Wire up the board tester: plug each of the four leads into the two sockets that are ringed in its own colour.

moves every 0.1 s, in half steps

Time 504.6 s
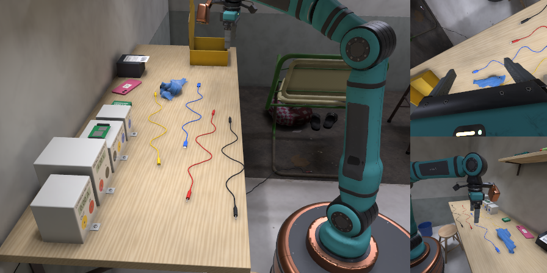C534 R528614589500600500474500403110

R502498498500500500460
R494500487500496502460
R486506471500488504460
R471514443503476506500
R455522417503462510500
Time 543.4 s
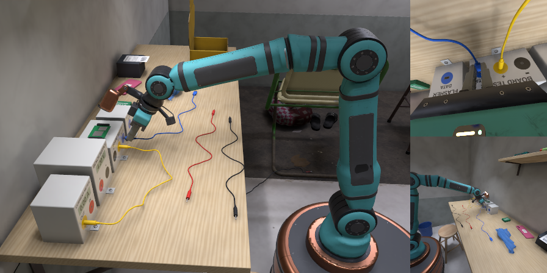C534 R441660484450586503495500400012

R472502501
R472502501
R480502502
R488500501500500504500
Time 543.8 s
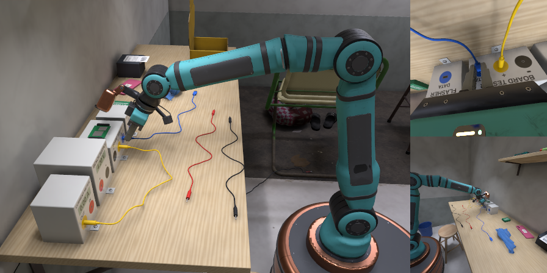C534 R439660484452587502495500400012

R496500500
hold
hold
R496500500
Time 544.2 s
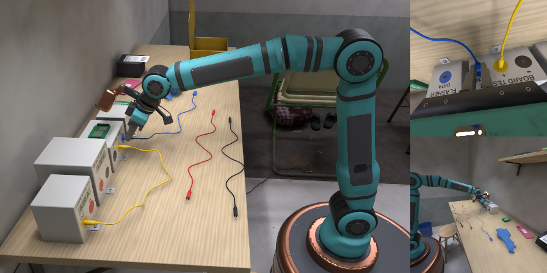C534 R439660484451587502495500400012

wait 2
R500500500
R502498502
hold
R502498502500500502518
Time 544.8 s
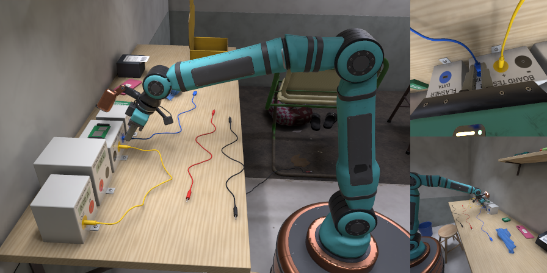C534 R439660484450587502495500400012

hold
hold
R504498500
hold
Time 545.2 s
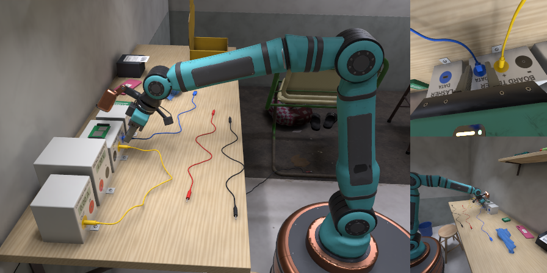C534 R439660485450586503495500400030

hold
hold
hold
R508480501500508500500
R519460506500518500500
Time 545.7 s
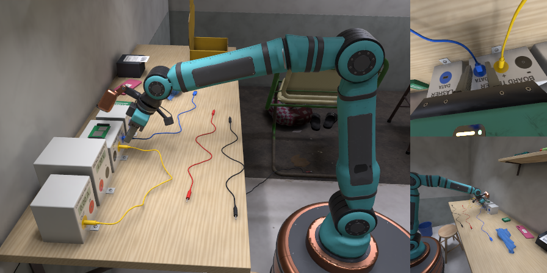C534 R440660485450586503494500400030

R538440528500532500500
R555434556500544500500
R568446594500554500500
R574466628500560500500
